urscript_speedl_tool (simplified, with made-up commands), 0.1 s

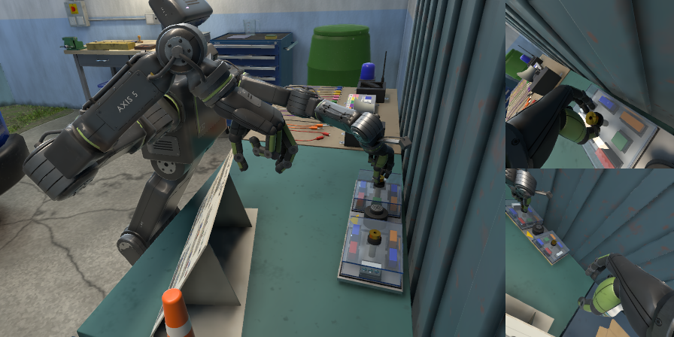R 1 278 529, 0 100 0, 100 0 -6, 46, tips 15 16 124, 24 77 126, 6 77 125, -10 40 66, -21 39 59. L 370 563 945, 0 100 -1, -68 0 -74, 32, tips 15 -24 124, 24 -70 125, 6 -71 125, -10 -40 66, -22 -39 59. Base. Camera 660, -2 48 88, 100 5 0

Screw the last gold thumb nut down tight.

right: speedl(in_tool([-0.004, 0.000, 0.001, 0.00, 0.00, 0.00]), a=5)
right: rq_move(133)
right: set_thumb([0.000, 0.000, 0.000])
right: set_index([0.000, 0.000, 0.000])
right: set_middle([0.000, 0.000, 0.000])
right: set_ring([0.000, 0.000, 0.000])
right: set_little([0.000, 0.000, 0.000])
left: speedl(in_tool([-0.003, 0.002, -0.002, 0.03, 0.06, -0.09]), a=5)
left: rq_move(171)
left: set_thumb([0.000, 0.000, 0.000])
left: set_index([0.000, 0.000, 0.000])
left: set_middle([0.000, 0.000, 0.000])
left: set_ring([0.000, 0.000, 0.000])
left: set_little([0.000, 0.000, 0.000])
set_base([0.000, 0.000, 0.00])
